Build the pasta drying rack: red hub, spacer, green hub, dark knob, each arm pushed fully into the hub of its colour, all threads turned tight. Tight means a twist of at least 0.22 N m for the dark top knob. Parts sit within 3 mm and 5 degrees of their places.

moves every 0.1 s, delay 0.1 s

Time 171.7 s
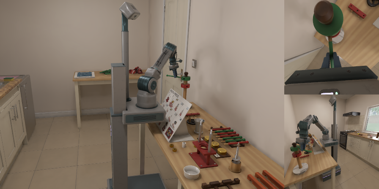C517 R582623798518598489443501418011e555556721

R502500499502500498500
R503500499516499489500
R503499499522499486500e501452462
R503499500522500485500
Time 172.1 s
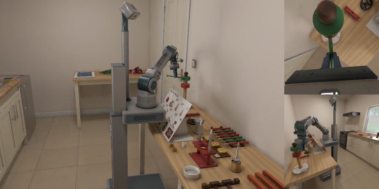C517 R582623798519598491443503418011e555552718

R504499501525501483500
R504498501528501480500
R503498500526500482500
R502499498507500495500
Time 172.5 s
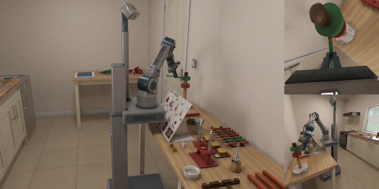C517 R583623799542588523449544426011e548535706

R502500497486500509500
R502501497473501518500
R501501497473500518500
R500501497476499516500
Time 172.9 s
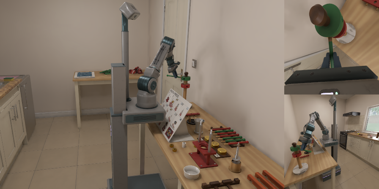C517 R583623798533594511445529422011e553542710

R501501497478499514500
R501501497478499514500
hold
R502501499503500497500
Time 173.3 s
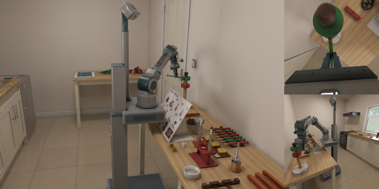C517 R583623798512598482443492418011e555559723

R503499499517499488500
R503498499522499485500
R503499500523500484500
R504499501525501483500
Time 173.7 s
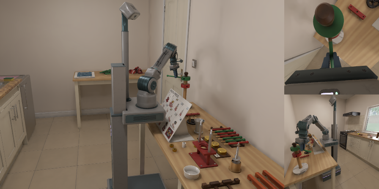C517 R583623798527596503445518419011e553542710

R504498501528501481500e475462474
R503498500525500483500e473471482
R502499499505500496500
R502500497484500510500
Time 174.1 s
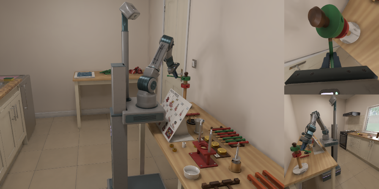C517 R584623799547583531452554430011e545532704

R502501497472501518500
R501501497472499518500
R500501497475499516500
R501501497477499514500
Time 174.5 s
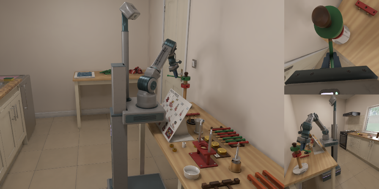C517 R584623798529596505444522420011e554543711

R501500497479499513500
R501501498492500505500
R502501500509500494500
R502499499520499487500
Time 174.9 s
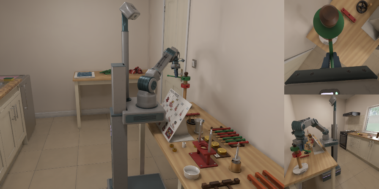C517 R584623797512597481443491418011e555559722

R503498499522499485500
R504499501523501483500
R504499501526501481500
R504498500529500480500
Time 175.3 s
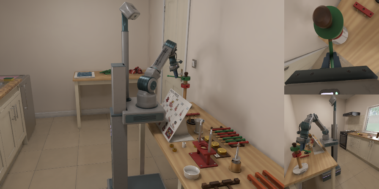C517 R585623798535593514446532422011e550537706

R502498499519500487500
R501499498497500501500
R502500498479501513500
R501501497472500518500
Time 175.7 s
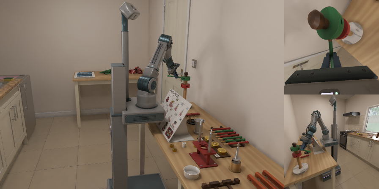C517 R585623798546584529451551429011e545532704

R500501497472499519500
R500500497473499517500
R501500497482499511500
hold
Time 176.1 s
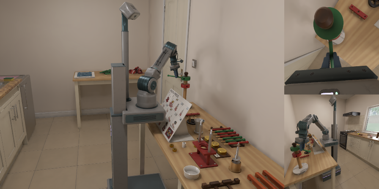C517 R585623797521598494443507418011e555549716

hold
R502500498500500500500
hold
hold
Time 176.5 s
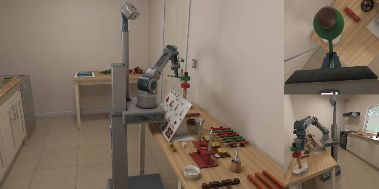C517 R584623797516598488444499417011e555553718

R502500499500500499518
hold
hold
R499500500
